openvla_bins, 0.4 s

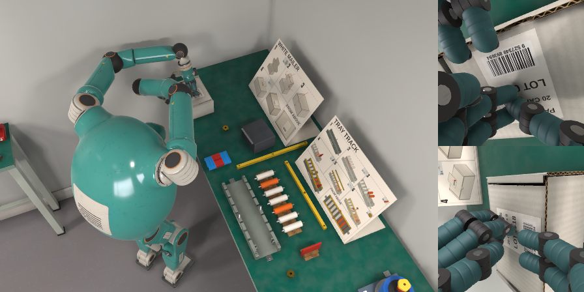R -167 -248 2021, 75 4 66, -51 67 54, 13, tips 0 -15 146, 12 14 147, -12 15 146. L -112 -255 2056, 27 71 65, 3 -68 74, 0, tips 0 4 144, 12 -2 145, -12 -2 146. Base. Camera 1614, -2 -59 -81

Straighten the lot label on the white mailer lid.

128 128 128 128 128 128 27 128 127 128 128 128 128 128 128 128 120 117 136 128 128 128 0 128 128 128 128 128 128 128 128 128 128 128 128
